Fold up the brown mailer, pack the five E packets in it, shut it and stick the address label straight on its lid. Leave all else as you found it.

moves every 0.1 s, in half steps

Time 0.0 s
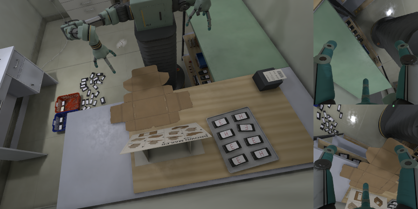C564 R395679413500600500600500508142t500418647i571541647m429541647e344643456 L548665468500600500400500492142t500582647i571459647m429459647e607619504

R500498503 L500498503
B501497502
B502488507
B504476514
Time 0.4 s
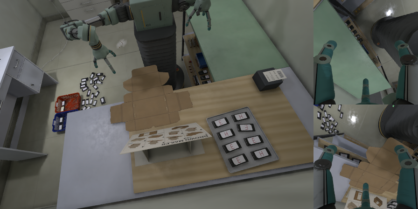C564 R395679412499600500600501509142t500418647i571541647m429541647e342643454 L547665468499600500400499490142t500582647i571459647m429459647e605619505

B506464521
B508454527
B509446532
B511441535
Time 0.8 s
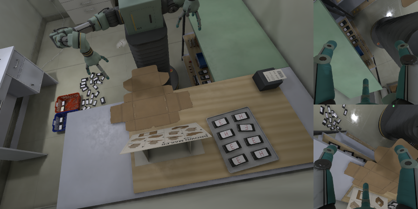C564 R383679400500600500598500518142t500418647i571541647m429541647e330643440 L530665469500600500402500482142t500582647i571459647m429459647e588618510

B512438537
B512437538
B511439537
B510443534
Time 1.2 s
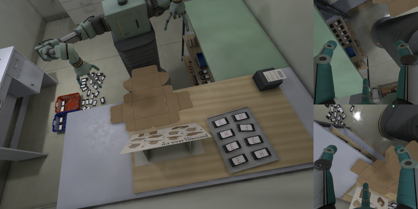C564 R371680383500600500596500528142t500418647i571541647m429541647e314643417 L510665468500600500404500471142t500582647i571459647m429459647e563619516

B509450530
B507459525
B505469518
B503480511
